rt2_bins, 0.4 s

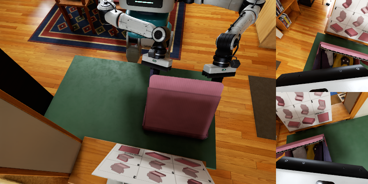R 610 130 233, 58 -3 -81, -32 -93 -19, 2. L 600 411 226, 57 7 -82, 38 -90 19, 2. Base. Camera 986 180 903, -46 -15 -87, -22 97 -5

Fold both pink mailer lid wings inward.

0 126 121 127 106 130 169 247 126 135 127 151 131 87 249 128 128 128
